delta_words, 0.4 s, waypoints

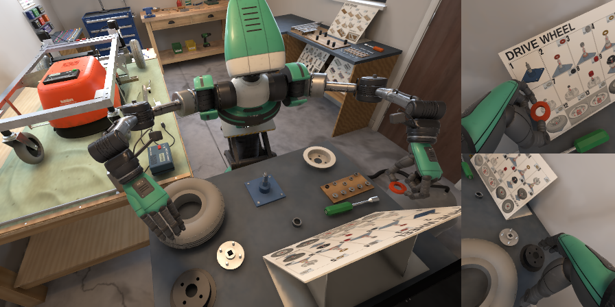R -203 492 299, 0 100 0, 74 0 -68, 96, tips 15 -12 123, 21 106 124, 4 106 125, -13 107 122, -28 104 102. L 431 519 368, -33 94 -8, -22 1 98, 21, tips 17 -22 107, 17 -70 107, 6 -44 68, -10 -41 61, -21 -41 55. Base. Camera 690, -5 69 73, 100 7 0

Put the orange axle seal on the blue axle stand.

R right 0 tipaway 0 L left 72 down 3 away 74 ccw 2 close 15t500496499i501505499m500499498r499499497l500500498 B500500500
